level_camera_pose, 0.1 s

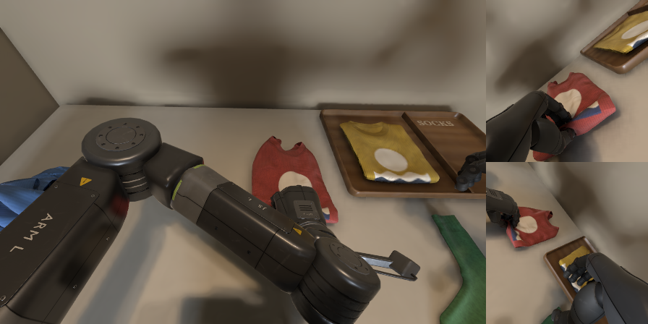R 381 267 161, 0 100 1, -43 0 90, 55, tips 15 12 124, 21 82 125, 4 82 125, -12 82 122, -28 84 109. L 120 405 205, 1 95 30, -3 30 -95, 0, tips 15 -43 123, 21 -58 126, 4 -57 126, -13 -53 122, -28 -55 110. Base. Head 0 36. Camera 1211, 2 76 65, 100 -2 0
R595567290500600501457500590055t500500500i500500500m500500500r500500500l500500500 L530601301501595530497530405000t500500500i500500500m500500500r500500500l500500500 B500500500 E500500

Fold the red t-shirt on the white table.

R595567290500600501457499590055i500499500 L530601301501596527497527404018t500513502i500495500m500494500r500489500l500491500
